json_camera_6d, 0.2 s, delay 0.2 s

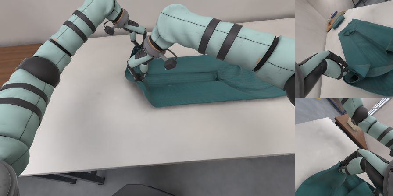R -25 -65 478, 7 57 82, -99 -5 12, 0, tips 12 36 105, 19 45 106, 3 40 105. L -30 -210 583, 7 58 81, -97 22 -8, 0, tips 14 -37 103, 19 -48 105, 3 -43 102. Base. Head 18 42. Camera 1268, -7 -58 -81
{"right": {"position": [-0.025, -0.065, 0.478], "rotation": [-0.116, 0.817, -0.565, -0.991, -0.055, 0.124], "gripper": 0.000, "thumb": [0.012, 0.036, 0.105], "index": [0.019, 0.045, 0.106], "middle": [0.003, 0.040, 0.105]}, "left": {"position": [-0.030, -0.210, 0.583], "rotation": [0.224, 0.786, -0.576, -0.972, 0.221, -0.076], "gripper": 0.000, "thumb": [0.014, -0.037, 0.103], "index": [0.019, -0.048, 0.105], "middle": [0.003, -0.043, 0.102]}, "base": [0.000, 0.000, 0.000], "head": [0.315, 0.733]}

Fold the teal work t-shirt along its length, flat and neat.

{"right": {"position": [-0.004, -0.075, 0.463], "rotation": [-0.115, 0.815, -0.568, -0.991, -0.053, 0.125], "gripper": 0.000, "thumb": [0.017, 0.067, 0.088], "index": [0.016, 0.021, 0.094], "middle": [0.005, 0.031, 0.099]}, "left": {"position": [-0.010, -0.221, 0.569], "rotation": [0.224, 0.786, -0.575, -0.972, 0.222, -0.076], "gripper": 0.000, "thumb": [0.017, -0.060, 0.090], "index": [0.016, -0.028, 0.096], "middle": [0.004, -0.040, 0.101]}, "base": [0.000, 0.000, 0.000], "head": [0.315, 0.733]}
